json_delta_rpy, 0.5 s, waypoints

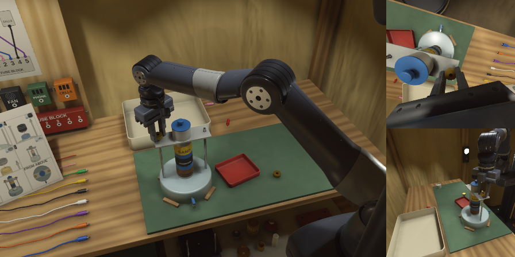R 524 437 1065, 0 0 -100, -52 85 0, 25. Base. Camera -299 498 1761, 75 -16 -64, -24 -97 -5

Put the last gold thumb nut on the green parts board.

{"arm": {"position": {"x": 6.4, "y": -8.8, "z": 45.6}, "rotation": {"roll": -0.1, "pitch": 0.0, "yaw": -12.0}, "grip": 0.19}}
